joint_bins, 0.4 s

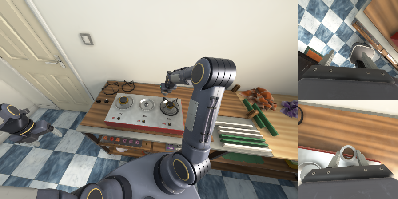R joints -8 30 -25 96 -12 28 4, 560 -337 972, 40 -8 -91, -20 -98 0, 51. L joints 2 11 -24 100 -15 62 -9, 384 409 1024, 0 0 -100, 18 -98 0, 88. Torso joints 534. Base. Head -18 49. Camera 47 -24 1545, 62 -21 -75, -32 -95 0

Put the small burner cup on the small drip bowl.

74 118 115 152 109 132 165 95 128 128 128 128 128 128 128 205 128 128 128 128 128 128
